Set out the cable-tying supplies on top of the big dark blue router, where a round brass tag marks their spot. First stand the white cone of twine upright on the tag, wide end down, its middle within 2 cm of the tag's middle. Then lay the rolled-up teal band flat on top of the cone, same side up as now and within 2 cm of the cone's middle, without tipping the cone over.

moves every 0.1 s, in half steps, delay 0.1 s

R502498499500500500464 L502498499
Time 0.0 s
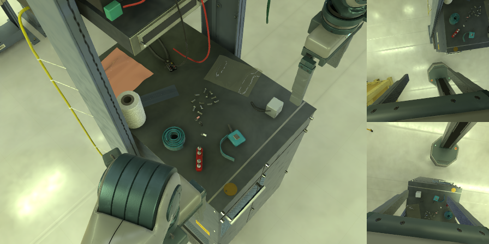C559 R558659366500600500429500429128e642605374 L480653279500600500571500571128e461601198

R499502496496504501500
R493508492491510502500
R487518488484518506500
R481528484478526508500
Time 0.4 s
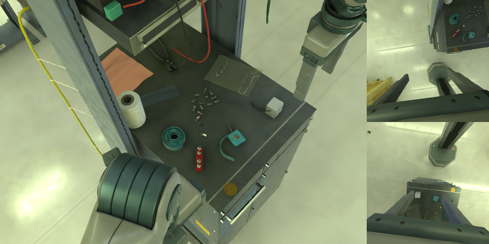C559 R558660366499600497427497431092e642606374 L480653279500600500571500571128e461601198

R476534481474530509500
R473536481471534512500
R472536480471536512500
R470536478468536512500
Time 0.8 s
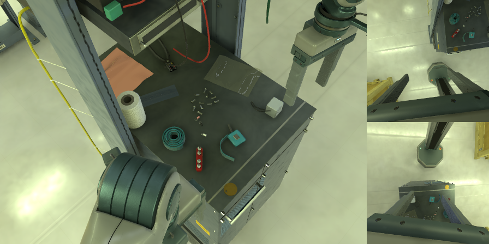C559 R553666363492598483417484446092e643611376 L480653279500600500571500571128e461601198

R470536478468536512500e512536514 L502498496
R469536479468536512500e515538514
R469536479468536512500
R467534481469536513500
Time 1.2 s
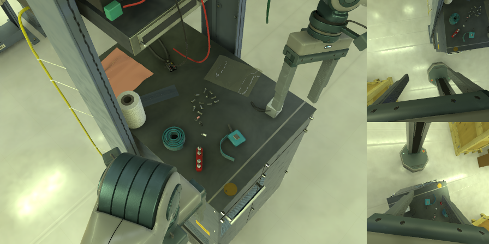C559 R548672360481593469410471468092e646617379 L480653279500600500571500571128e461601198

R469534482471536512500
R467532483469536511500
R466532485468536512500
R464534486468536512500
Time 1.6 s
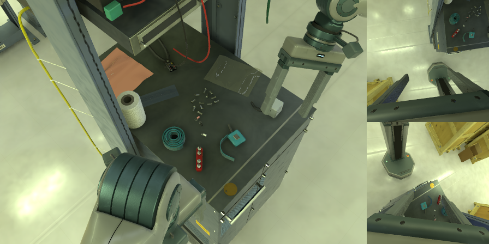C559 R542678357466584457408461496092e650626381 L480653279500600500571500571128e461601198

R461534491469536513500
R455534497469536513500
R449532505468536512500
R443532510468536512500e494540508
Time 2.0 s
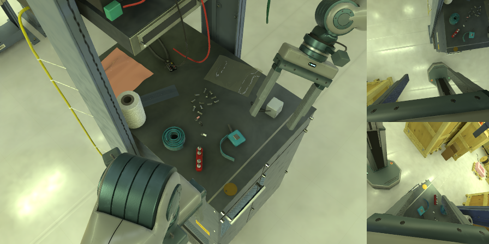C559 R536684357453574452412456519092e653632382 L480653279500600500571500571128e461601198

R438532517469536511500
R432532522471536512500
R427532529471536512500
R421532534469536513500
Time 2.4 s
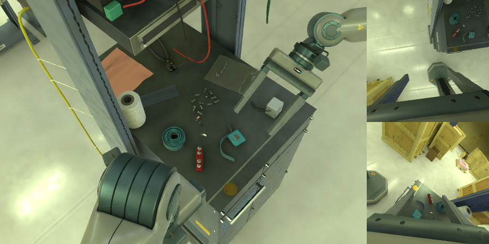C559 R525689360439562451421457544092e652639384 L480653279500600500571500571128e461601198

R416532541468538512500
R414532545468538512500
R411532547469538511500
R410532549471536512500e446560505
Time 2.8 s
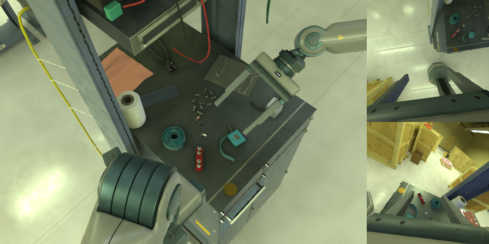C559 R510695368424548456437463568092e645650385 L480653279500600500571500571128e461601198

R410532549471536512500e446562502
R411532550469536513500e443570499
R413534552469538513500
R413532552469538513500
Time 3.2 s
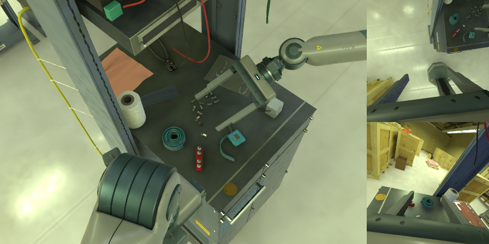C559 R497700375415537463452472583092e638657386 L480653279500600500571500571128e461601198

R413534552468538512500
R413532552469538511500
R414532550469536511500
R418530549471536512500
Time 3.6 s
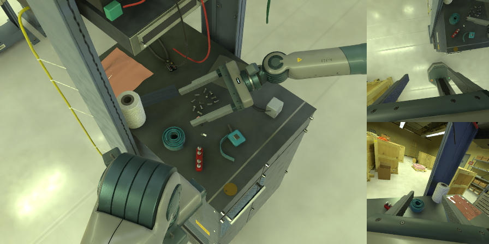C559 R482706384406526476472486595092e629670384 L480653279500600500571500571128e460601198

R429526543475532511500
R445520534481526509500
R464510523487516506500
hold
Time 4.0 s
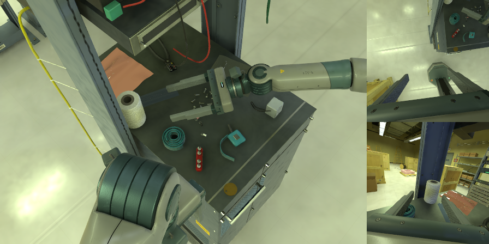C559 R471711392402519489489498599092e620681381 L480653279500600500571500571128e461601198

hold
hold
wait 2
R500498497
R500496494
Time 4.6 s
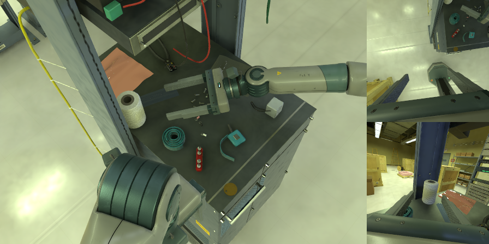C559 R470711393402517491491500600092e618684380 L480653279500600500571500571128e461601198

hold
R503494495
hold
R503496497
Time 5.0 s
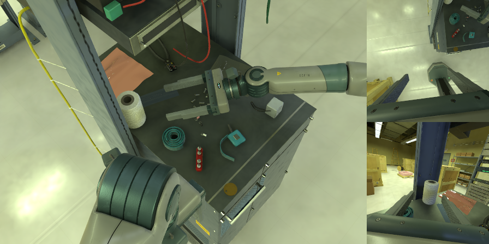C559 R469711392402517491491500600092e618683380 L480653279500600500571500571128e461601198

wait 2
R482502497500510500508
R459506498500518500500
R429510498500526500500
R409512499503528500500
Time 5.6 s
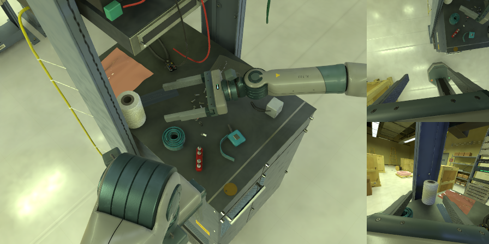C559 R467712392402517495495500600100e616684379 L480653279500600500571500571128e461601198

R396516502503524500500
R390516505
R402514506500508500500
R419512507
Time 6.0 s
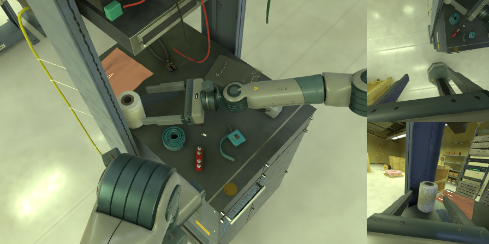C559 R449715393402517508508499600100e595686372 L480653279500600500571500571128e461601198

R440508504
R457506503
R476502500
hold
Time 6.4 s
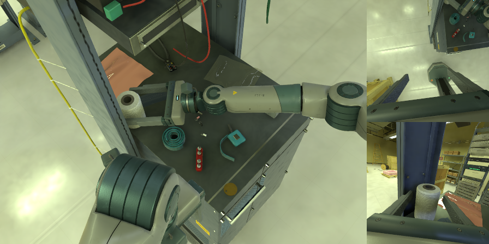C559 R439716394402517509509500600100e586688366 L480653279500600500571500571128e461601198

hold
R503498500
hold
hold
R503496497500500500464
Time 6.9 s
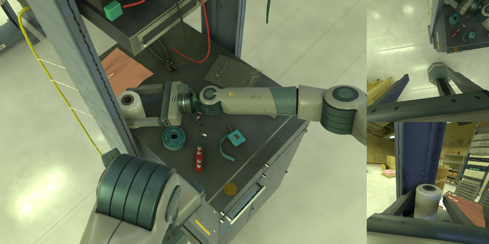C559 R437717394402517509509500600100e584688365 L480653279500600500571500571128e461601198

hold
hold
hold
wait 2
R507484499
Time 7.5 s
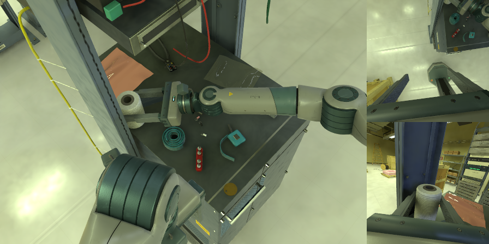C559 R437717394402518509509500600072e584688365 L480653279500600500571500571128e461601198

R513462500
R532440488500496500500
R563430472500488500500
R593436449500476500500 L506498498
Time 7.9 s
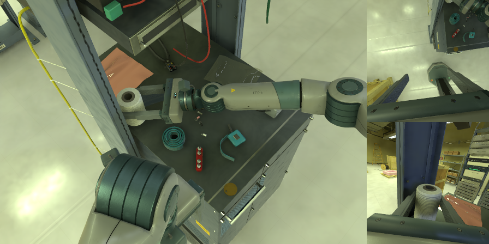C559 R439712393402518508508500600072e587684368 L480653279500600500571500571128e461601198

R614450430500464500500
R622464415498458501500
R623476404500456503500e608496536
R621484395500456503500e599500528
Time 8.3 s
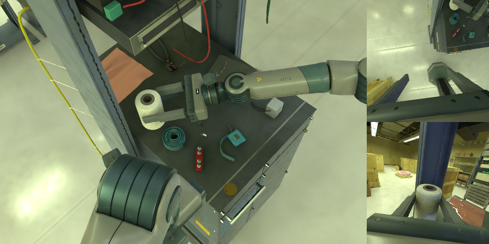C559 R457704382402518491491500600072e604676378 L480653279500600500571500571128e460601197

R617490388501456502500e589504521
R615494382500456500500e581508514
R612496379500456500500e572510509
R612498379498456501500e566510506
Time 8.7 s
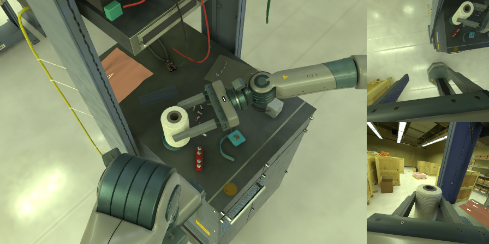C559 R475703365407518468468500595072e621676382 L480653279500600500571500571128e461601198

R612498379498456501500
R612498382498456501500
R612500382500456500500
R610508386500458500500
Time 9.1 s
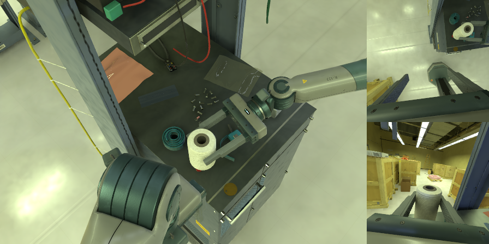C559 R493703346417517447446500584072e632677383 L480653279500600500571500571128e461601198

R601522394500462500500e536512498
R580536418500470500500
R551546448
R525544473
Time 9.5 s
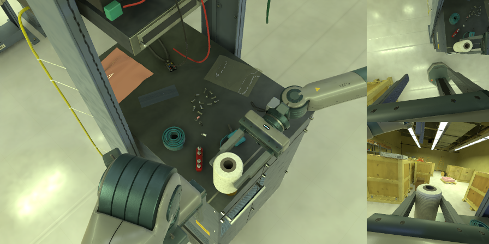C559 R508707331429518432431500573072e639678383 L480653279500600500571500571128e461601198

hold
hold
hold
hold
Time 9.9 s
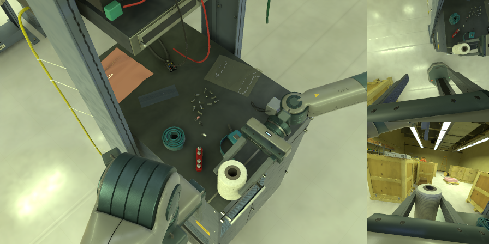C559 R510712329430518431430500571072e640682382 L480653279500600500571500571128e461601198

R500506497500498503500
R499514496
R499520496
R500518497
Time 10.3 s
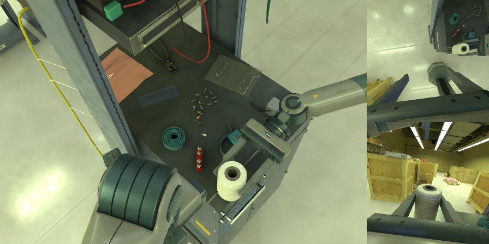C559 R510714328431517430429500570072e639684382 L480653279500600500571500571128e461601198

hold
R502504499500500500528
hold
hold
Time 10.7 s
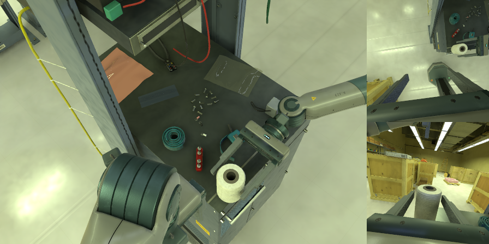C559 R510716328431517430429500570100e639685381 L480653279500600500571500571128e461601198

hold
hold
hold
hold
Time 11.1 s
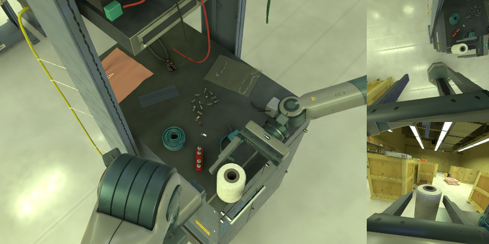C559 R510716328431517430429500570100e639685381 L480653279500600500571500571128e461601198

R516494513
R532486528
R552478551
R563472567502502499504e556470504
R552474587505506493500e549452508
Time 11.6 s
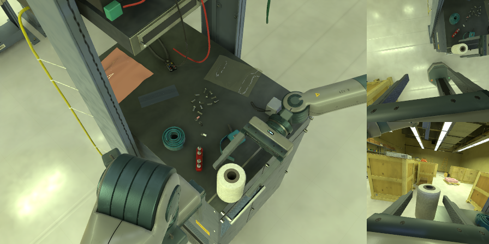C559 R513714332431517430429500570100e643684382 L480653279500600500571500571128e461601198

R525478600509512487500
R481488601516516478500
R443498597519520473500
R418506589522522470500
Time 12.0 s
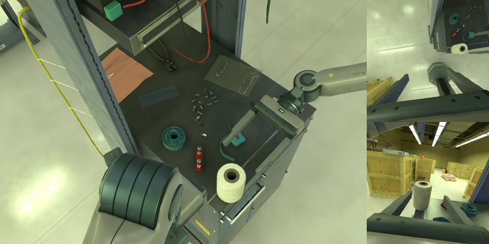C559 R519711348428524435433501574104e650675383 L481653279500600500571500571128e461601198

R407510585524524469500
R406510584524526469500e400414507
R409510584524526469500e391408502
R413508583522526470500e388410493
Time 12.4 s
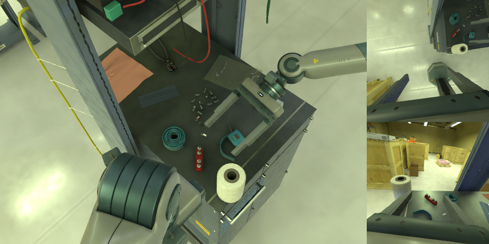C559 R503713364427545449444502583104e632660385 L480653279500600500571500571128e461601198

R421508576520524472500e386424487
R436504563519520476500e405442485
R453504546514516483500e426456485
R473502526509510489500e448476489
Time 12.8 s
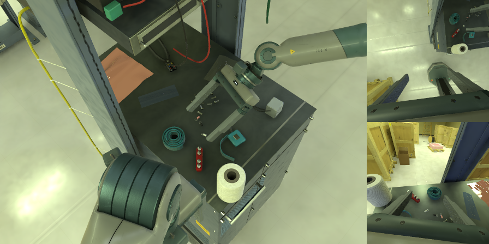C559 R491714375429560462454501589104e620650384 L480653279500600500571500571128e461601198

hold
hold
hold
hold
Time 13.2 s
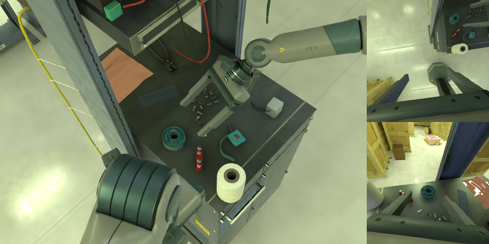C559 R488715379431564468458500591104e615647383 L480653279500600500571500571128e461601198

hold
hold
R485514492
R467530483
R447550475
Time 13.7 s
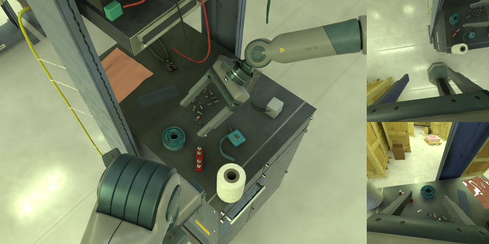C559 R487715379431564468458500591104e614647383 L480653279500600500571500571128e461601198

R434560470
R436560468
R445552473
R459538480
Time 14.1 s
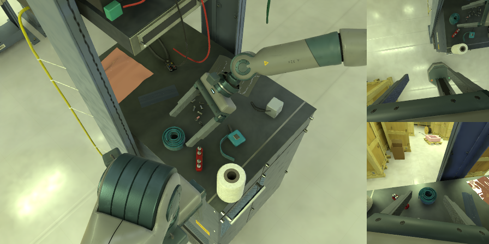C559 R477725375431564467458500591104e604654380 L480653279500600500571500571128e461601198

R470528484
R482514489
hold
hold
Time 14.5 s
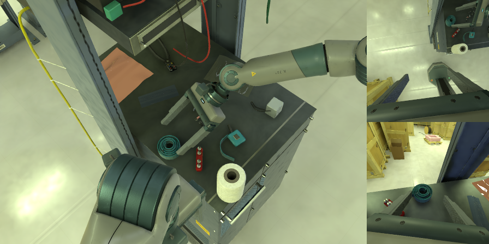C559 R471730372431564467458500591104e597658378 L480653279500600500571500571128e461601198

hold
R513484494
R522468486
R516464476503500500500
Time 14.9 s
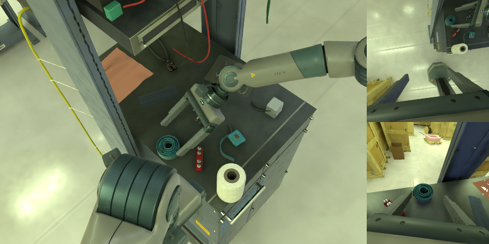C559 R472730371431564468458500591104e597658378 L480653279500600500571500571128e461601198

R502478466
R483500465
R471518470
R468526478
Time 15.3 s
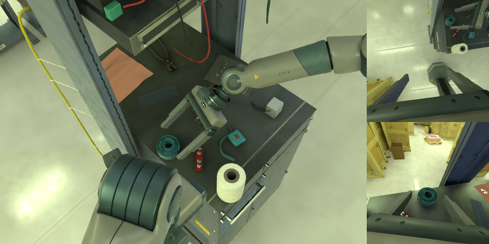C559 R471727367431565468458499591104e598653378 L481653279500600500571500571128e461601198

R471524485
R484516490
hold
hold
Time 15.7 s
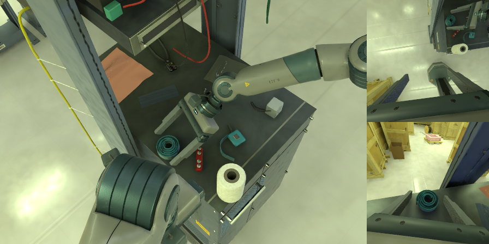C559 R467731364431565468458500591104e593657376 L480653279500600500571500571128e461601198

hold
hold
hold
hold
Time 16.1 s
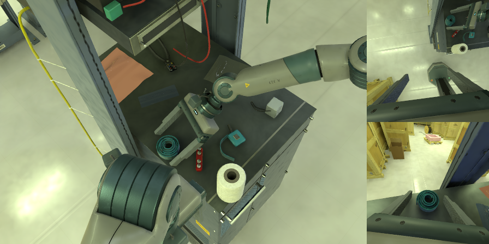C559 R467731364431565468458499591104e593657376 L480653279500600500571500571128e461601198

hold
R503498500
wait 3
R503498500500500500460
R504498499500500500460
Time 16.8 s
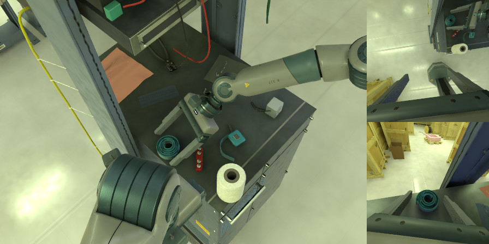C559 R467731365431565468458499591104e593657376 L480653279500600500571500571128e461601198

R503498497500500500477
hold
R502494499
R502474499
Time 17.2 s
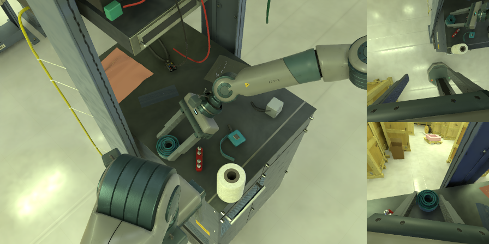C559 R467731365431565468458500591070e593657376 L480653279500600500571500571128e461601198

R506450498
R518422487e515440505
R536404474e529416509
R557400456
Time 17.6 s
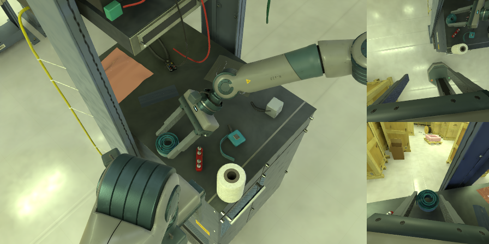C559 R468723364431565468458499591070e596648377 L480653279500600500571500571128e461601198

R575404443
R587410435
R591414432
R595416429
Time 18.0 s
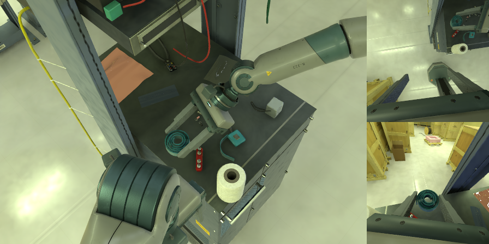C559 R477710356430564469458499591070e604634378 L480653279500600500571500571128e461601198

R595420426
R599434422
R604452418
R607476418
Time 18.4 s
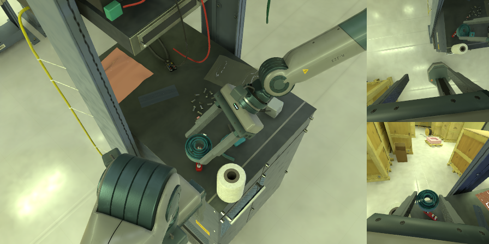C559 R492697345430564469458499591070e616616376 L480653279500600500571500571128e460601198

R601496424
R574518442499498498500
R544532465
R520530483
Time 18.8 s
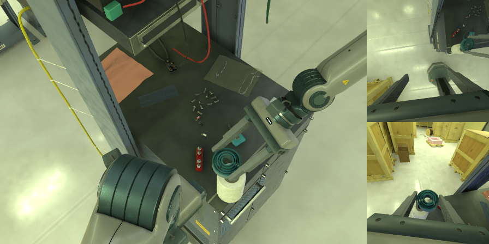C559 R508695333430564468458499591070e624603372 L481653279500600500571500571128e460601198

hold
hold
hold
hold
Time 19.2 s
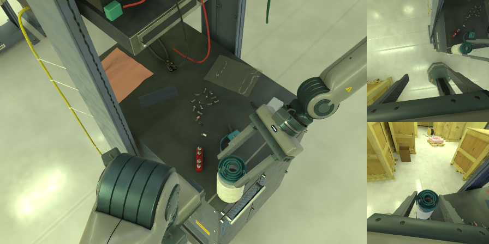C559 R510699331431565467457500590070e623604372 L480653279500600500571500571128e460601198

hold
R502498499
R502504499
R502512496498500501500
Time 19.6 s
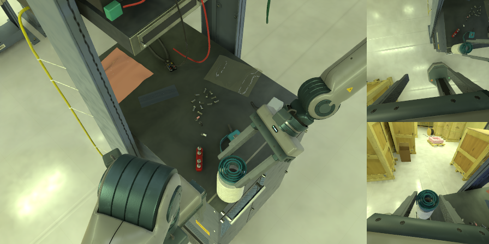C559 R511699331431565468457500590070e623604372 L480653279500600500571500571128e461601198

R502518493
R503520492
R503516495
R503510497500502500500
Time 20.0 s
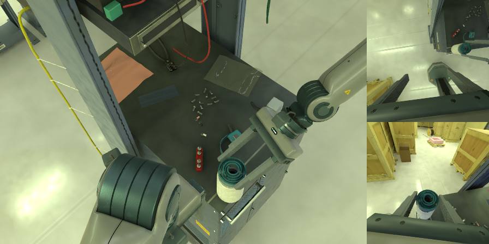C559 R510702330431564467457500590070e621606372 L480653279500600500571500571128e460601198

R503504497
hold
hold
hold
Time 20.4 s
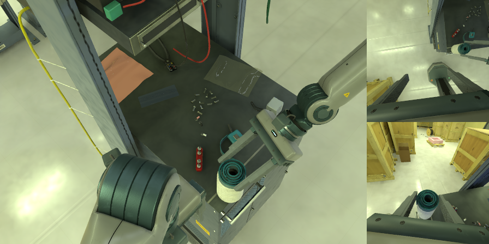C559 R511703330430564468458500591070e620605372 L480653279500600500571500571128e460601198

R502498499500500500539
hold
hold
R503498497
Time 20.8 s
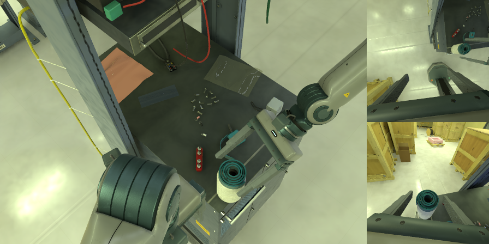C559 R511703330430564468458500591110e620605372 L480653279500600500571500571128e460601198

R511490501
R525474507
R543454516
R562436526
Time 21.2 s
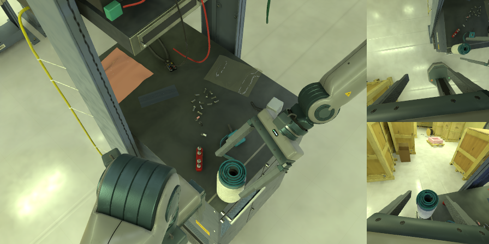C559 R512701331430564468458500591109e622605372 L480653279500600500571500571128e460601198

R571424531
R578420533e628504501
R570428529e614506497
R558440524e592512497
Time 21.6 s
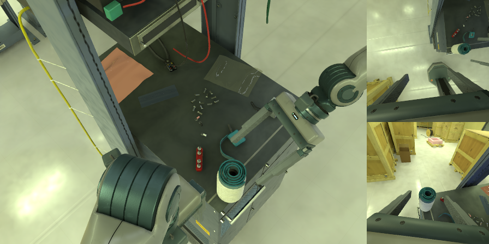C559 R522690336430564468458500591109e641603373 L480653279500600500571500571128e460601198

R539460514e562516502
R519478507e532514504
R508490501e511510504
Re500506503
